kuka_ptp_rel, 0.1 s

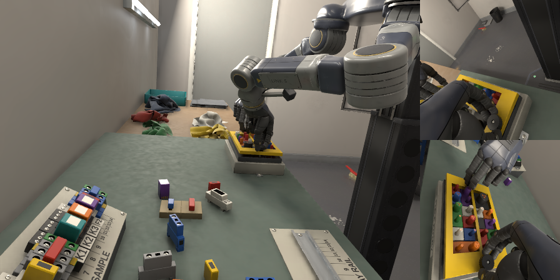R joints 72 66 -112 123 57 -49 3, 356 -119 936, 0 0 -100, 58 81 0, 19, tips 15 29 124, 24 63 125, 6 64 125, -10 40 66, -21 39 59. L joints 43 70 -98 95 106 -74 -79, 359 81 936, 0 0 -100, 58 81 0, 19, tips 15 -28 124, 24 -64 125, 6 -62 125, -10 -40 66, -21 -39 59. Torso joints 647. Base. Camera 589 899 1179, -9 -96 -28, -99 7 8

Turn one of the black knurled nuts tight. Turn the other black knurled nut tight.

R: PTP_REL {A1 0.20, A2 -0.37, A3 -0.03, A4 0.25, A5 -0.91, A6 -0.42, A7 1.03}
R: GRIP(0.8)
R: SET_thumb({thumb_x 1.2, thumb_y 6.4, thumb_z -4.8})
R: SET_index({index_x -0.7, index_y -3.5, index_z -1.9})
R: SET_middle({middle_x -0.1, middle_y -3.0, middle_z -2.0})
L: PTP_REL {A1 -0.28, A2 0.05, A3 0.11, A4 -0.27, A5 0.20, A6 -0.45, A7 -0.59}
L: GRIP(2.4)
